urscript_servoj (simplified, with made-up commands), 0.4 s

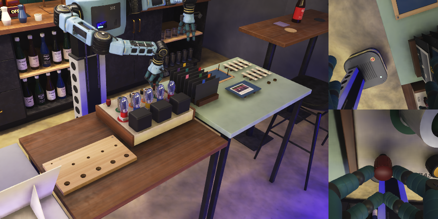R joints 75 -4 -91 60 89 -89 154, 434 75 113, -23 -1 -97, 1 -100 1, 18, tips 19 -17 130, 19 17 131, -19 6 127, -19 -6 127. L joints 101 90 -85 117 -83 104 6, 372 400 305, 0 0 -100, 93 -37 0, 112, tips 19 66 131, 19 -66 131, -19 -66 131, -19 66 131. Torso joints 734. Base. Camera 1570 -1032 952, -57 62 -54, 70 71 7
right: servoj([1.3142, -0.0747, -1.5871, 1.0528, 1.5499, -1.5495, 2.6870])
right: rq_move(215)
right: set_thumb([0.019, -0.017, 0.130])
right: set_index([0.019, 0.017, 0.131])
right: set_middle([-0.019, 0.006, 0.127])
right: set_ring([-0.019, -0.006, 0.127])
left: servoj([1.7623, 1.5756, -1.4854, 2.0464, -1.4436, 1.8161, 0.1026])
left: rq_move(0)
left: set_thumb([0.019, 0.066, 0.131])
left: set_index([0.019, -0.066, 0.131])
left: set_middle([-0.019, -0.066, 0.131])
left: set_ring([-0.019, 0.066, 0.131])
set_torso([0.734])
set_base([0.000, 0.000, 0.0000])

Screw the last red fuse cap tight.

right: servoj([1.3552, -0.1701, -1.6149, 0.9191, 1.5709, -1.6572, 2.2243])
right: rq_move(197)
right: set_thumb([0.019, -0.021, 0.130])
right: set_index([0.019, 0.021, 0.131])
right: set_middle([-0.019, 0.010, 0.127])
right: set_ring([-0.019, -0.010, 0.127])
left: servoj([1.7624, 1.5761, -1.4852, 2.0453, -1.4434, 1.8165, 0.1010])
set_base([0.000, 0.000, 0.0002])
